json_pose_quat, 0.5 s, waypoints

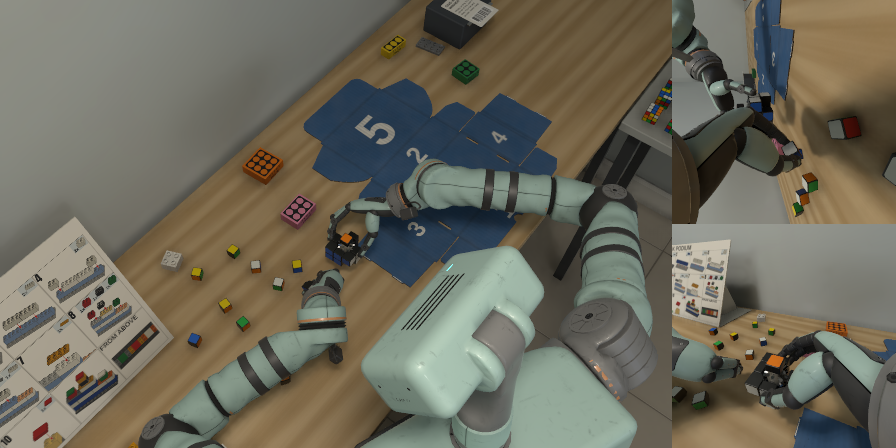R 521 -87 82, -30 64 -71, 91 42 0, 50, tips 12 8 105, 21 70 105, 5 70 105. L 490 6 47, 59 25 -76, -41 91 -1, 7, tips 13 -25 105, 13 -51 106, 5 -37 53. Base. Camera -49 246 1185, 47 -26 -84, -49 -87 -1
{"right": {"position": [0.521, -0.087, 0.082], "rotation": [0.322, -0.498, -0.778, -0.205], "gripper": 0.050, "thumb": [0.012, 0.008, 0.105], "index": [0.021, 0.070, 0.105], "middle": [0.005, 0.070, 0.105]}, "left": {"position": [0.490, 0.006, 0.047], "rotation": [0.337, -0.197, 0.918, 0.065], "gripper": 0.007, "thumb": [0.013, -0.025, 0.105], "index": [0.013, -0.051, 0.106], "middle": [0.005, -0.037, 0.053]}, "base": [0.000, 0.000, 0.000]}

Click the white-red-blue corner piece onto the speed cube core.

{"right": {"position": [0.526, -0.066, 0.061], "rotation": [0.319, -0.515, -0.767, -0.212], "gripper": 0.035, "thumb": [0.015, 0.042, 0.097], "index": [0.018, 0.052, 0.103], "middle": [0.005, 0.053, 0.101]}, "left": {"position": [0.465, -0.037, 0.014], "rotation": [0.397, -0.180, 0.896, 0.081], "thumb": [0.013, -0.024, 0.105], "index": [0.013, -0.052, 0.106]}}
